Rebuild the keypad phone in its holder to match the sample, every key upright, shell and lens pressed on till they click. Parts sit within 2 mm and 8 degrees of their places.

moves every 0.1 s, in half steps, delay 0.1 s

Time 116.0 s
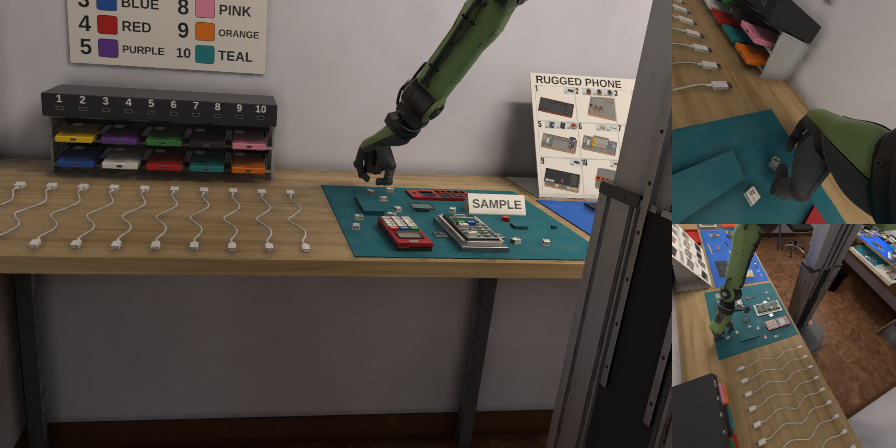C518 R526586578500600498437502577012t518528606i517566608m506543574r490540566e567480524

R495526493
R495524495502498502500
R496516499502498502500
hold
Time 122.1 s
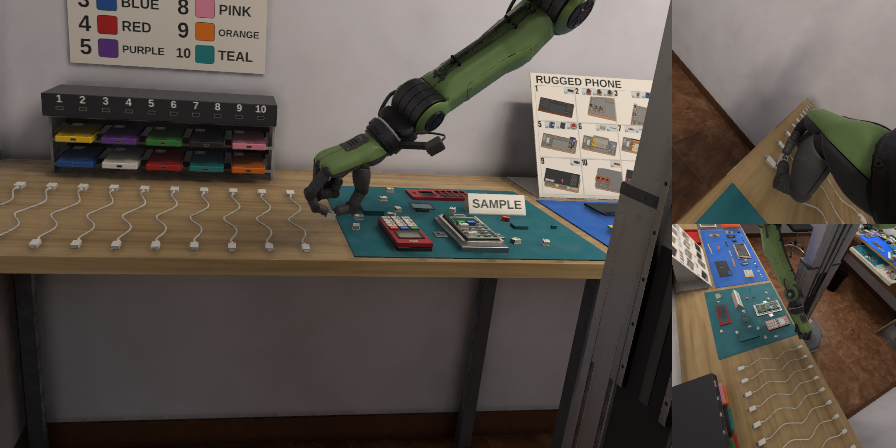C518 R504576491480598506408484463003t518533606i518559608m506544564r490542557e588488516

B442503449
B441503448
B446502453
B454502461
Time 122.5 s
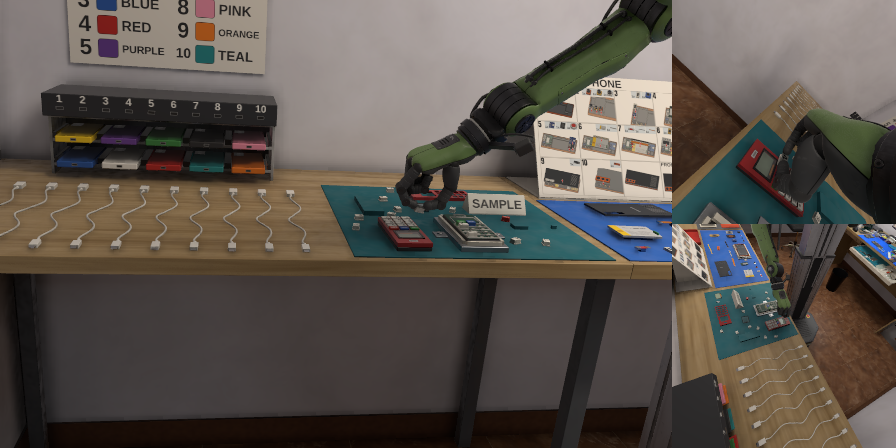C518 R543576506481598509404483477003t518533606i518559608m506544564r490542557e627488518

B466501470
B480501483
hold
R492502499
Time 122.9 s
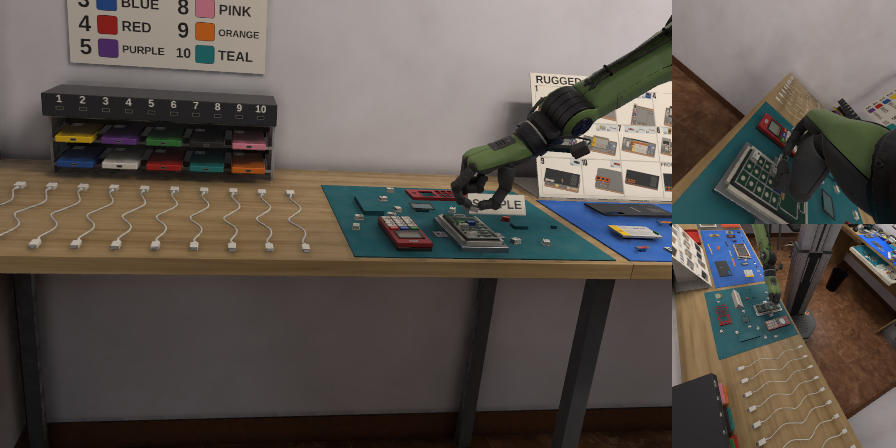C518 R563576511481598510403483485003t518533606i518559608m506544564r490542557e651488516

hold
hold
R506498499500500500500
hold
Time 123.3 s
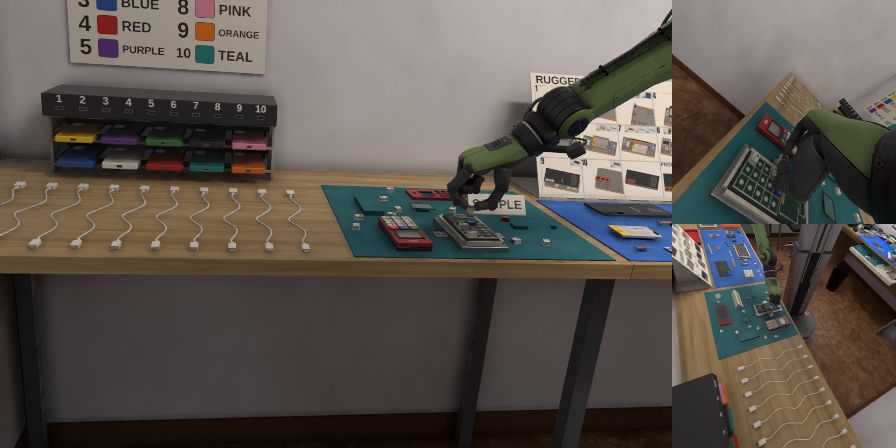C518 R561576510482598511403483485003t518533606i518559608m506544564r490542557e651488516

hold
hold
R498512500499500504500
R500522498499498510500
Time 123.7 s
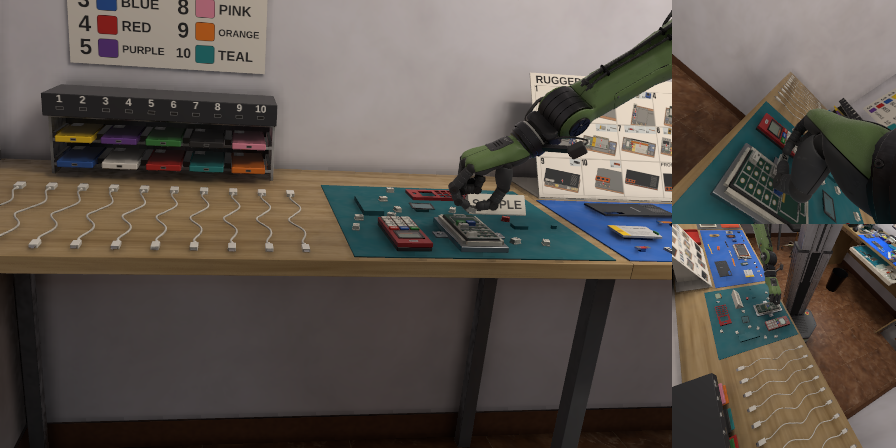C518 R561576510481598510403483485003t518533606i518559608m506544564r490542557e652488516

R500522498498498512500
R498516500499500508500
R498510500499500504500
hold
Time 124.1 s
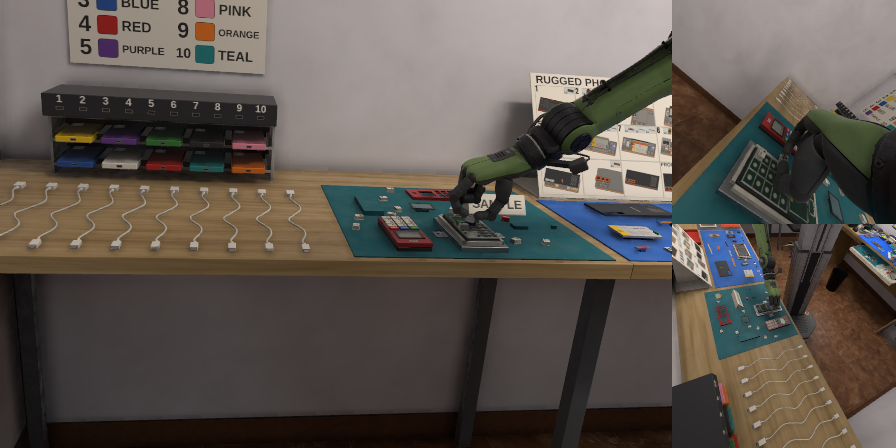C518 R561581510475596509404477484003t518533606i518559608m506544564r490542557e652492511

hold
hold
hold
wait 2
R498504498502502498500
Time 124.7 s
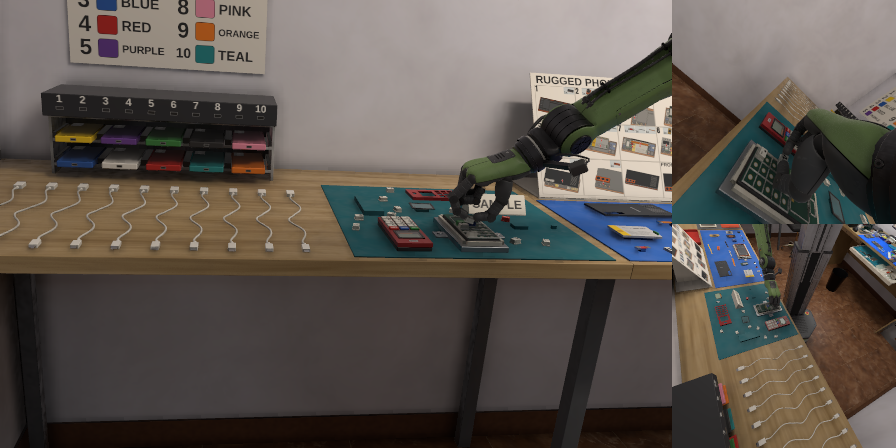C518 R561581510475596509404476484003t518533606i518559608m506544564r490542557e652493511

R498510498507502497500
R498512498
R498514500504500501500
R500512500
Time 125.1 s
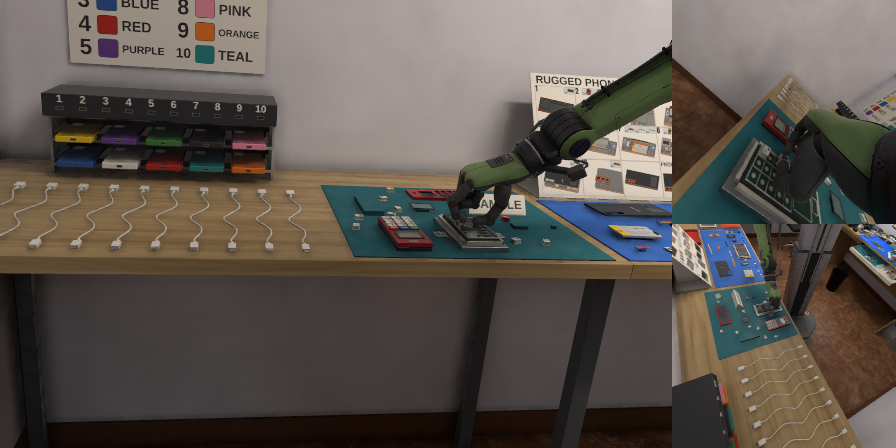C518 R561583510476596512404478484003t518533606i518559608m506544564r490542557e652495509

R500508500
R500504500500500500500
hold
R503500496
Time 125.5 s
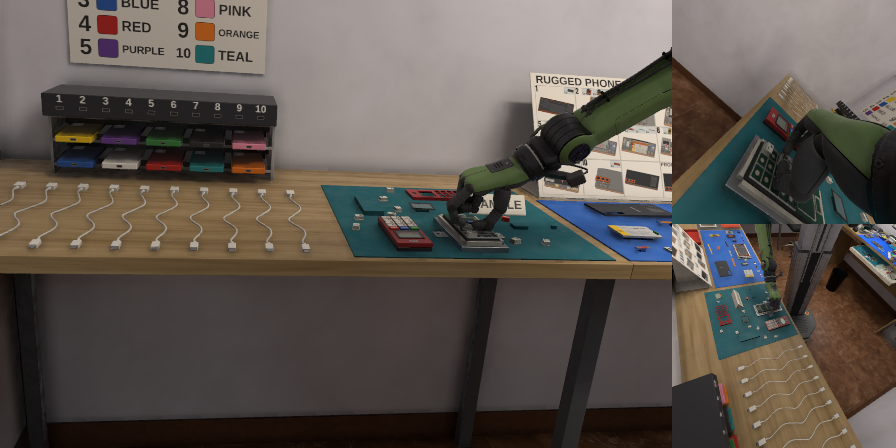C518 R561584510475596513404477484003t518533606i518559608m506544564r490542557e652496507

hold
R503500496
R502500498
hold
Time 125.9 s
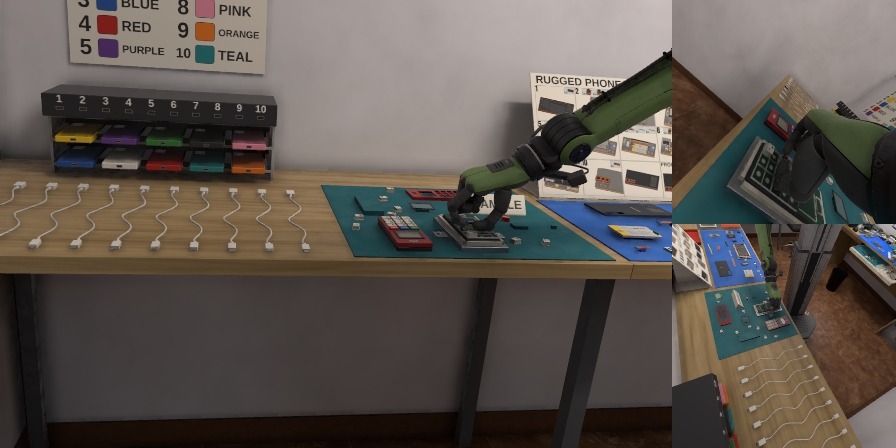C518 R561584509475596513404477484003t517533606i518559608m506544564r490542557e652496507

hold
Rt500501499i500498499
Rt500499500i500499500
Rt500498500i500501500
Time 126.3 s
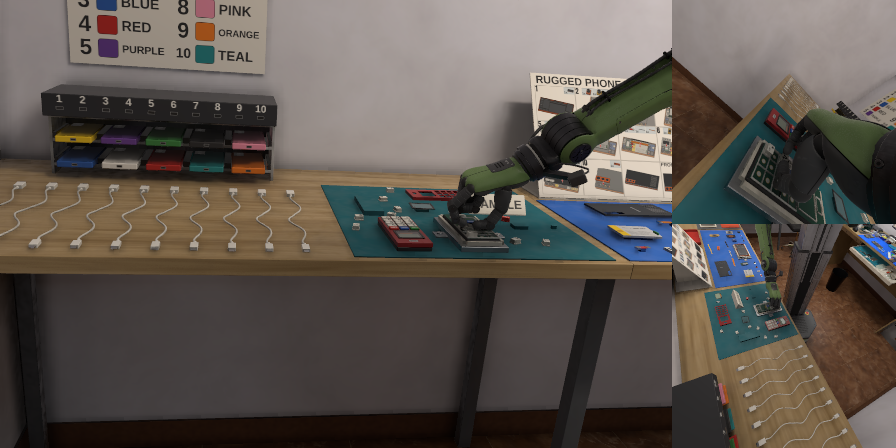C518 R561584509475596513404478484003t517533606i518559608m506544564r490542557e652496507

Rt500497500i500503500
Rt500496501i500504500
Rt500497500i500504500
Ri499504500m500499504r500499503
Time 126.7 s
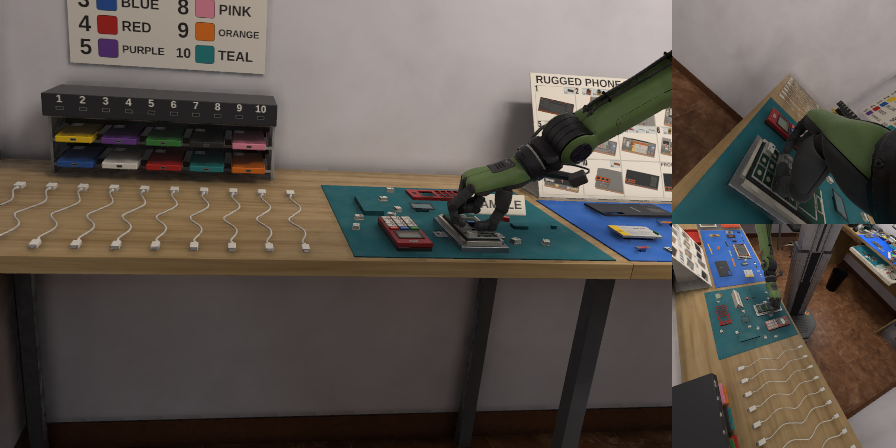C518 R561584510476596513404478484009t517529607i518562608m506544564r490542557e652496507

Rm500500506r500499505
Ri500501499m500500506r500498506
Rm500500506r500499505
Rr500499504
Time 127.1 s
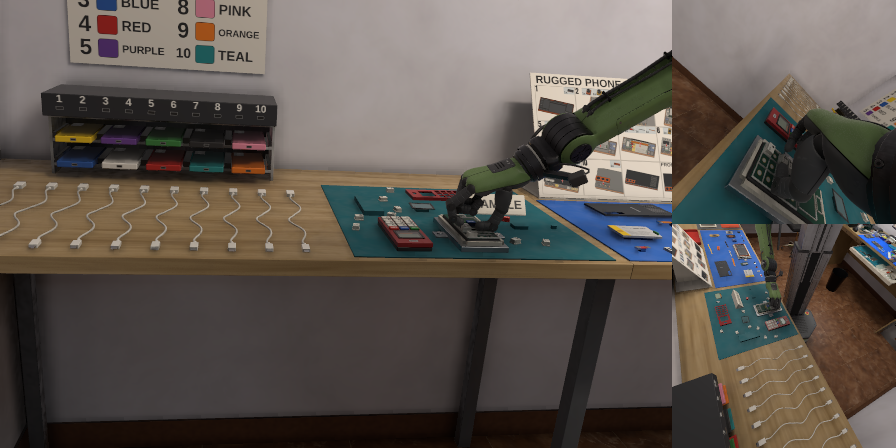C518 R561584510475596513404478484011t517528606i518565608m506544570r490541562e652496507

hold
Rm500500501
R500492500500498500500t500499500i500501500r500500501
R500480500502492502500
R494478511500496500500
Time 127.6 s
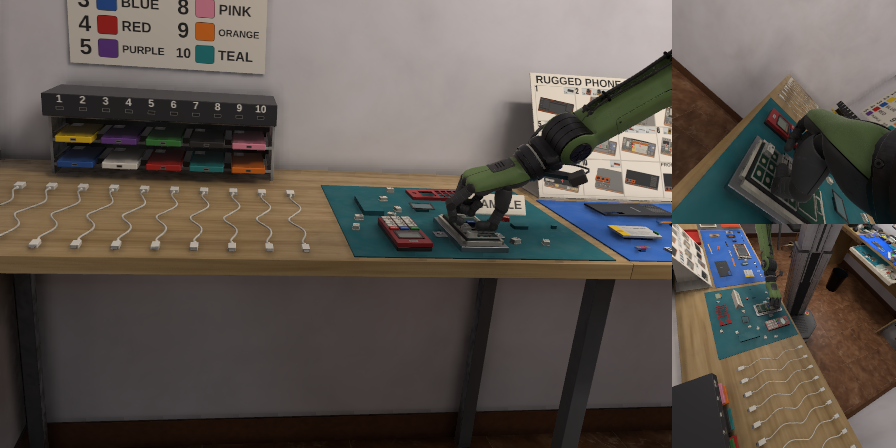C518 R561584509475596513404477484011t518528606i518565607m506543574r490540566e652496507

R483484530495510495500
R473492543489524492500
R471498546487532492500
R471502544487534494500
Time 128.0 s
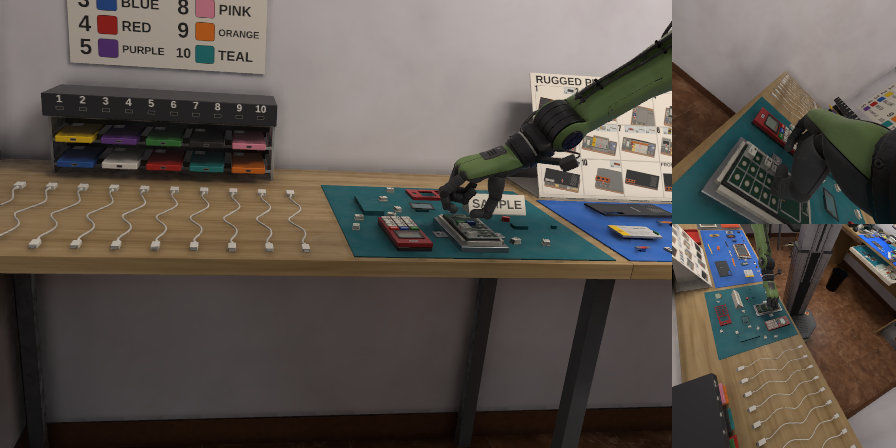C518 R558580515478597511403479490012t518527606i518566607m506543574r490540566e649493513

R469500542489534494500
R471498542489536494500
R473498543488538496500
R473500543490536499500
